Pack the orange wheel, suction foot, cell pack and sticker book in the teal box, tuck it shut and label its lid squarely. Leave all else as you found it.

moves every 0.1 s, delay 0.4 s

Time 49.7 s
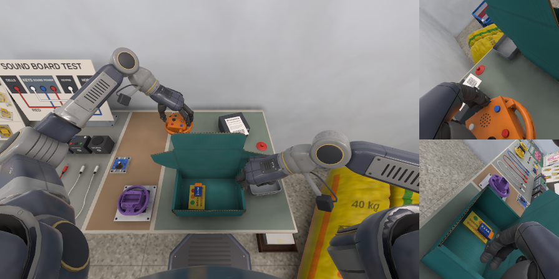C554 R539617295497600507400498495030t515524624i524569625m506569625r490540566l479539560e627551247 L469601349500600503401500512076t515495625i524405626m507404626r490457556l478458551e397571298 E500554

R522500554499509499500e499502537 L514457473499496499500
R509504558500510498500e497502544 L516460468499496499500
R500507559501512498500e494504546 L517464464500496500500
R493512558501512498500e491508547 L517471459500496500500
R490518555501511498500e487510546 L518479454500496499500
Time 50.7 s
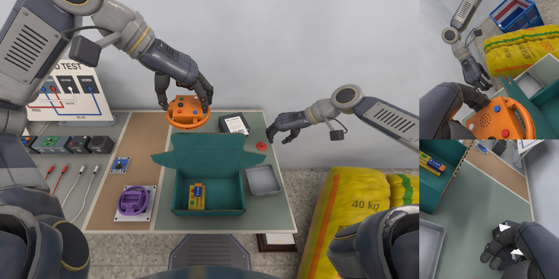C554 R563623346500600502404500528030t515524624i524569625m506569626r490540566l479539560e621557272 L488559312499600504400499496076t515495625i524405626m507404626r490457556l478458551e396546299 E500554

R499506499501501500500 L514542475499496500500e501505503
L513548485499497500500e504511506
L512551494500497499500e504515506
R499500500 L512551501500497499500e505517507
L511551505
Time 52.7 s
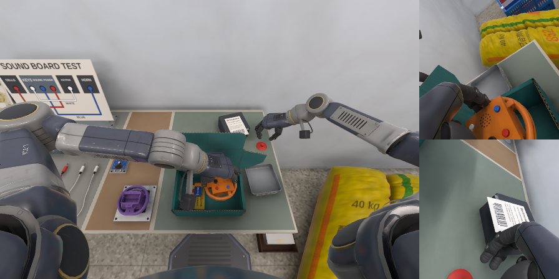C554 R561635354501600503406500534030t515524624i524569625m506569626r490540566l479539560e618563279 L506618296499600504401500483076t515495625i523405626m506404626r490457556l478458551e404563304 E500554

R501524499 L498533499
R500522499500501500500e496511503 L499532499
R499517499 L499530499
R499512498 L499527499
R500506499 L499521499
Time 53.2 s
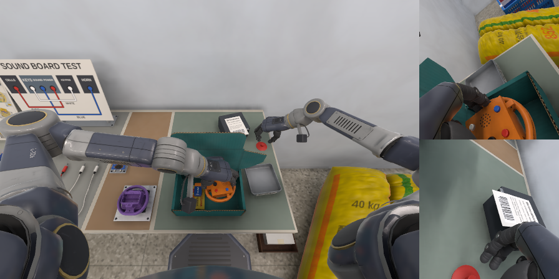C554 R561643354501600503407500536030t515524624i524569625m506569626r490540566l479539560e617569279 L506628296499600503401500483076t515495625i523405626m506404626r490457556l478458551e403570303 E500554

R500501499 L499514498
L499507498
Lt500480499m500506500
hold
hold
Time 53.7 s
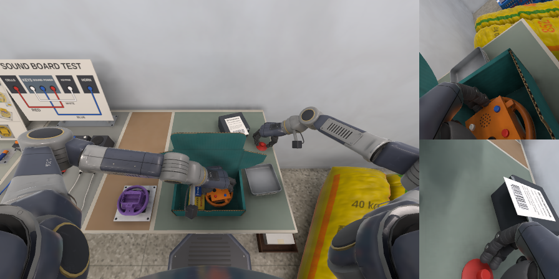C554 R561649354501600503407500536030t515524624i524569625m506569626r490540566l479539560e616572279 L506641296499600503401500483076t515495625i523405626m506404626r490457556l478458551e403579300 E500554

hold
hold
R499498500
hold
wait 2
Rt500506500i500496500m500495500 Lt500490500i500507501m500503500
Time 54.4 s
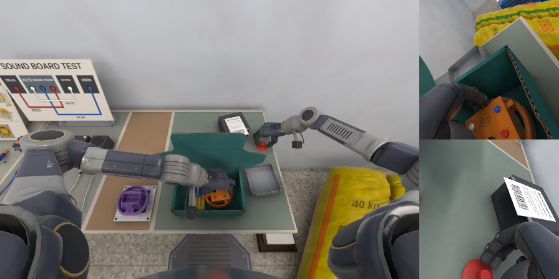C554 R561649354501600503407500536030t515524624i524569625m506569626r490540566l479539560e616571279 L506642296499600504401500483076t514495625i523405626m506404626r490457556l478458551e403579300 E500554

Lt501500500i500501500m500501500
Rt500506500i500496500m500494500 Lt500501500i500498500m500498500
Rt500505500i500496500m500494500 Lt500502500i500497500m500497500
Rt500504500i500496500m500494500 Lt500503500i500497500m500496500
Rt500504500i500496500m500494500 Li500497500m500497500
Rt500505500i500496500m500494500 Lt500505500i500499500m500499500r500501502l500501501
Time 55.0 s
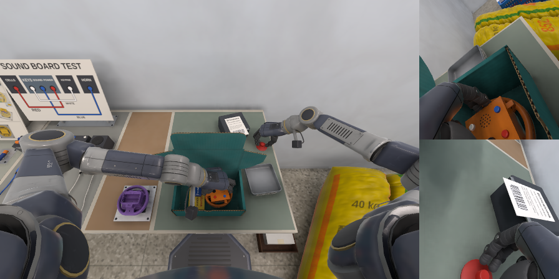C554 R561649354501600503407500536020t515529625i524565625m506564626r490540566l479539560e616571279 L506642296499600504401500483079t515498625i523404626m506404626r490457556l478458551e403579300 E500554

Rt499505500i500496501m500494500 Lt500505500r500504504l501502505
Rt499500499i500496500m500499499 Lr500501505l500501503
Ri500494500 Lt500503500r500501503l501502504
Rt500506498i500498499m500496498 Lr500499504l501502503
Rt501512498i499498499m500494498r500500498l500500499 Ll501502503
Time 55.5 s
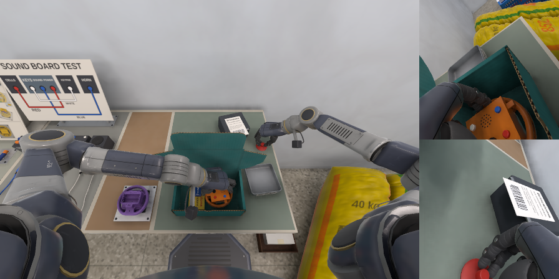C554 R561649354501600503407500536009t516534625i524560626m506557627r490540566l479539560e616571279 L506642296499600504401500483088t514503625i524401626m506400626r490458558l478459553e403579300 E500554

Rt502513497m500494498r500500497l501500497 Lt501500500r500499503l500500502
Ri499496499m500494498 Lr500500502
Rt501510497i499495498r500500497l501501497 L500492500l500500501e501491504
Rr500500497l501500497 L500477500r500501501l500500502e500482507
L500464499r500501501e499476508
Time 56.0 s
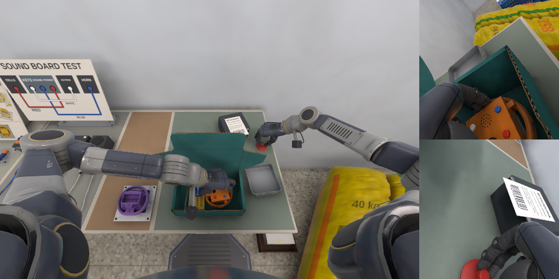C554 R561649354501600503407500536007t515535625i524558626m506556626r490540564l479539558e616571279 L506642296499600504401500483091t515506625i524401626m506400626r490459563l479462558e403579300 E500554

Rr500500497l500500498 L500456499r500501501e499472508
L500463498e500477506
L499482498e500489502
Rr499501498l500501498 Le500497500
hold
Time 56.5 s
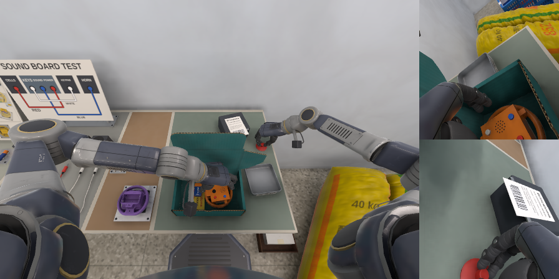C554 R561649354501600503407500536007t516535625i524558625m506556626r491540560l479539554e616571279 L506628296499600504401500483091t515506625i524401626m506400626r490460565l479461560e403569303 E500554

hold
Rr500501499l500501499
R499497499 L500497498t500505499i500494499m500495500
R499486499 L503481494497499500500t500506498i500493498m500494499
R500472497r500501499 L505462489494499499500i500495499
R504463487500499500500e510477490 L504449486492498499500e503474505
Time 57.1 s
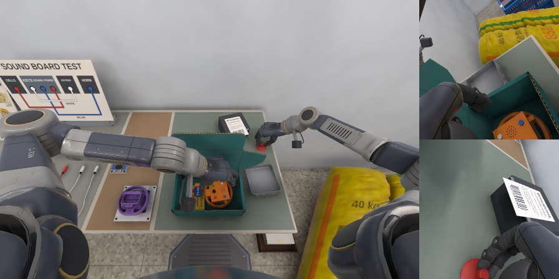C554 R561649354501600503407500536007t516535625i524558625m506556626r490541558l479541552e616572279 L506623296499600504401500483091t515506625i524401626m506400626r490460566l479461560e403566303 E500554

R506459475500497500500e514473480 L502443485490497499500m500499500e502471502
R509463464500497500500e515475471 L498441487488496498500
R511469457500496500500t500512497m499493497 L493441491488495498500
R510473454500496500500t500513496i499494498 L483443498488493497500
R507476452499496500500m500492497r500501499e509485458 L473446504489491496500e487500489
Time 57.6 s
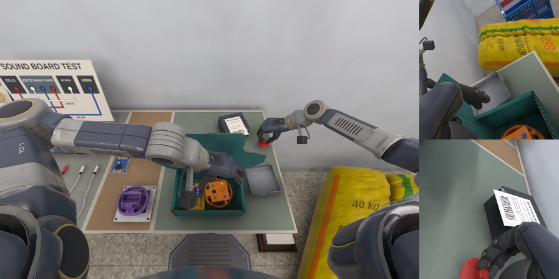C554 R562636350501600503406500535007t516535625i524558625m506556626r490542556l478541551e620562273 L507605291501600494402499480096t515512623i524394624m506394625r490460566l479461560e405556305 E500554

R502480450499496500500t501513496i498493498e506484458 L462453510491489495500e466503469
R497483449499495500500e503488458 L453462516493487494500
R488487449499495500500i498493498m499493496e500489463 L447470520496485494500
R479492451499496500500e498490470 L444478521500483493500
R469496458500497500500e498491480 L442485522504481493500
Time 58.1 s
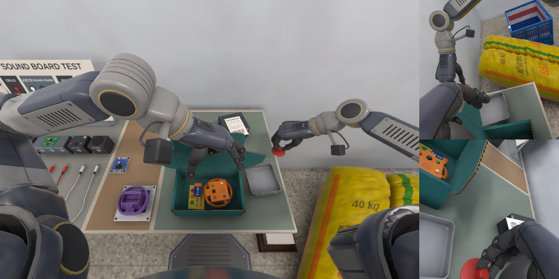C554 R567620326501600504404500528006t515536625i524558625m506555626r490543556l478541551e626552250 L499574289508596474405500468096t515512623i524394624m506394625r490460566l479461560e393552297 E500554

R460499465500497500500e499491497 L441492522507480493500
R454502472499497501500t500511497i499494498m500494498e500490517 L441499521511479494500
R451504479499498501500t500510497i499495498m500495498e500486536 L442505521514479495500
R450505484500498500500 L447513521516479497500
R448505487t500512496i499494498m500494497 L452521520517479499500
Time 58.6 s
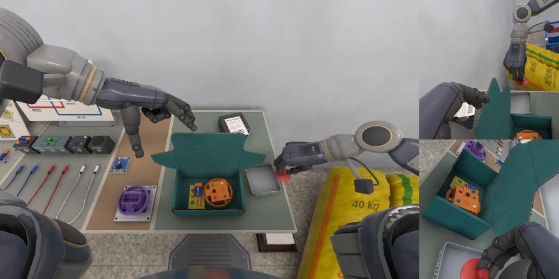C554 R557616301501600504402500521006t516535625i524559626m506555626r490543556l478541551e626546236 L471561301529594480421512440096t515512623i524394624m506394625r490460566l479461560e376565268 E500554

R447506490t500513496i499493498e483502576 L458531522517480501500
R447506492500499501500e477523576 L465538525517481502500
R446505494500500501500m499493497e467537575 L476542526516482503500
R447506496 L484543525514484504500
R447506496 L490538523511488504500e565551496
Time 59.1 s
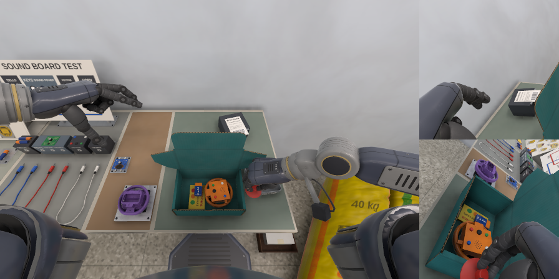C554 R529619291502600503402501517007t516535625i524559626m506555626r490543556l478541551e622541268 L442568314537591521451538422096t515512623i524394624m506394625r490460566l479461560e382593240 E500554

R449506497 L495530518508491504500e564541507
R455506498 L499517510504495502500e540523507
R464505498 L501505502
R480502498 L500500498
R494500498t501511497i498494498m500495498
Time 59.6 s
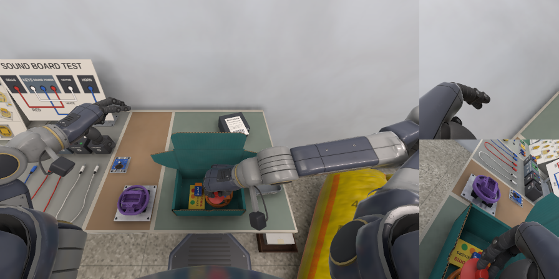C554 R499622288501600503401501517006t516536625i525558626m506555626r490543556l478541551e597561304 L431589329522583551470556423096t515512623i524394624m506394625r490460566l479461560e414622234 E500554

Rt500510497
Ri498495498
hold
hold
R501500499
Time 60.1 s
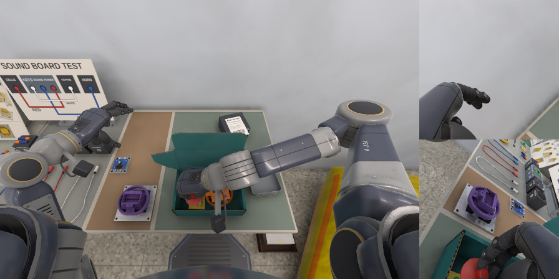C554 R486624288501600503402500517006t516535625i524558626m506555626r490543556l478541551e585566311 L431592331520582554472557423096t515512623i524394624m506394625r490460566l479461560e418623235 E500554

R502500499
hold
hold
hold
hold
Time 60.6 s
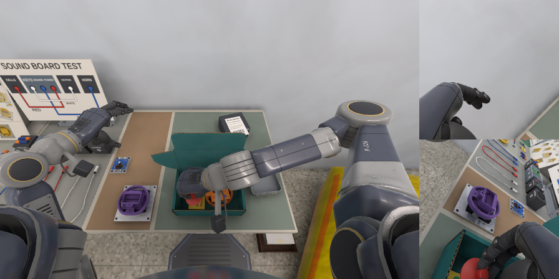C554 R487624288501600503402500517007t515535625i524559626m506555626r490543556l478541551e586566310 L431592331520582554472557423096t515512623i524394624m506394625r490460566l479461560e418623235 E500554

hold
R500513499
R500527499
R501531499
R501530499e501519494
R500527499e500514496
R501524499e501514495
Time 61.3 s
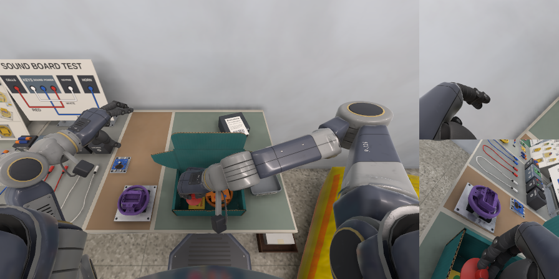C554 R487630288501600503401500517007t515535625i524559626m506555626r490543556l478541551e586571309 L431592331520582554472557423096t515512623i524394624m506394625r490460566l479461560e418623235 E500554

R501519499
R500513499
hold
R501501499
hold
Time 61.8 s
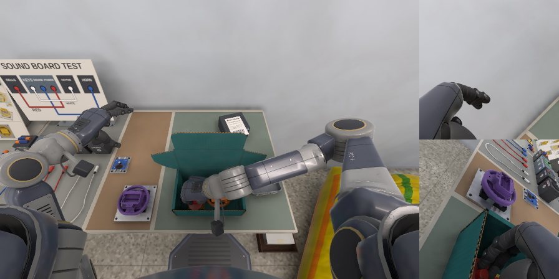C554 R487643288501600503401500517007t515535625i524559626m506555626r490543556l478541551e586579306 L431592331520582554472557423096t515512623i524394624m506394625r490460566l479461560e417623235 E500554

hold
Rt500509497m500496498
Rt500504499i500497499m500498499
Rt500499500i500501500m500501500
Rt500499500i500502500m500502500
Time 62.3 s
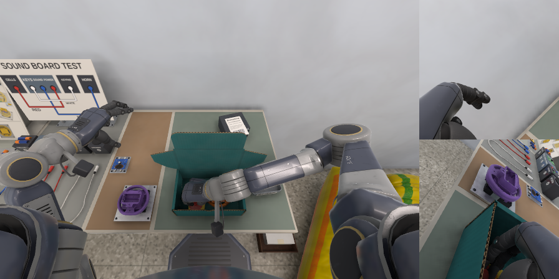C554 R487646288501600503401500517007t515535625i524559626m506555626r490543556l478541551e586580306 L431592331520582554472557423096t515512623i524394624m506394625r490460566l479461560e417623235 E500554

Rt500497500i499503500m500503500
Rt500496500i500504500m500504500
Rt500492500i500508500m500511500r500498502l500499502
Rt500494500i500506500m500509500r500499504l501497503
Ri500503500m500506499r500497505l500498505
Rt500499499r500499506
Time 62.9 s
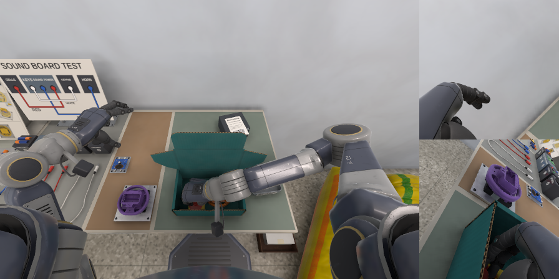C554 R487646288501600503401500517015t515531625i524563626m506559626r490543556l478541551e586580306 L431592331520582554472557423096t515512623i524394624m506394625r490460566l479461560e417623235 E500554

Rl500500502
Ri500499500r500500504l501500502
hold
R500499499r500500502
Rl500500502
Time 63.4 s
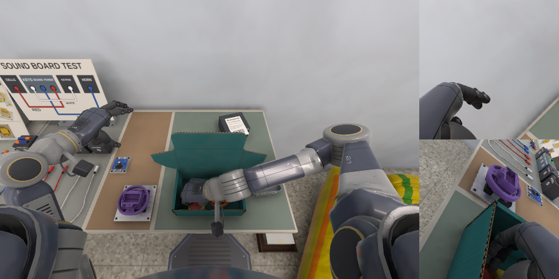C554 R487646288501600503401500517026t515526624i524567626m506567625r490540563l478539556e586580306 L431592331520582554472557423096t515512623i524394624m506394625r490460566l479461560e417623235 E500554

R500493499t500501500
R501483499
R501473500
R500466500
R500462499e499472509
R500460499e498470508
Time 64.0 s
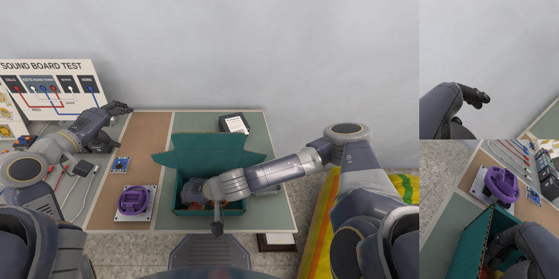C554 R487641288501600503402500517025t515527624i524567626m506567625r490540566l479539559e586578307 L431592331520582554472557423096t515512623i524394624m506394625r490460566l479461560e417623235 E500554

R500471499e499478505
R501488499
R501498499
hold
hold
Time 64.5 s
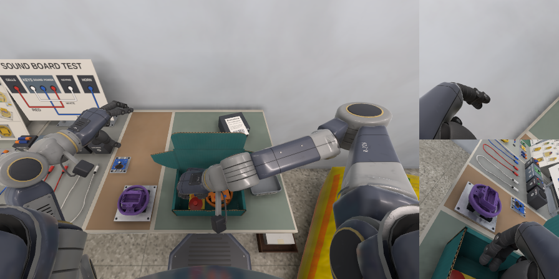C554 R487623288501600503401500517025t515527624i524567626m506567625r490540566l479539559e585565310 L431592331520582554472557423096t515512623i524394624m506394625r490460566l479461560e418623235 E500554

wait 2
B495500500
B486500500
B475500499
B465500499
B455500499
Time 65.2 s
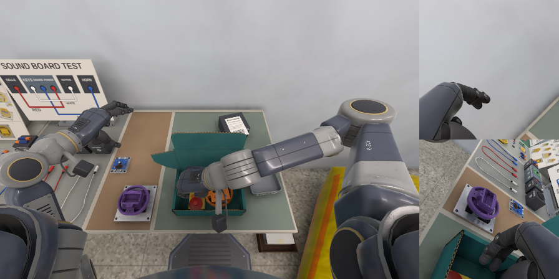C554 R487623288501600503401500517025t515527624i524567626m506567625r490540566l479539559e585565310 L431592331520582553472557423096t515512623i524394624m506394625r490460566l479461560e417623234 E500554

B448500499
B442501499
B438501499
B436500499
B435500499
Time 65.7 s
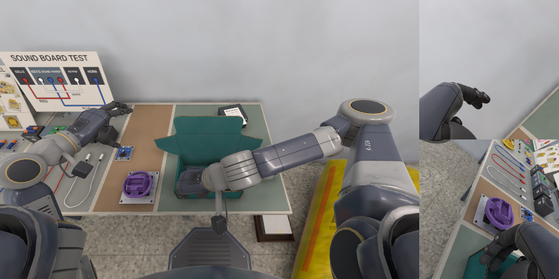C554 R487623287501600503401500517025t515527624i524567626m506567625r490540566l479539559e585565310 L431592330520582554472557423096t515512623i524394624m506394625r490460566l479461560e418623234 E500554

B436501499
B438501498
B443500499
B450500499
B458500499
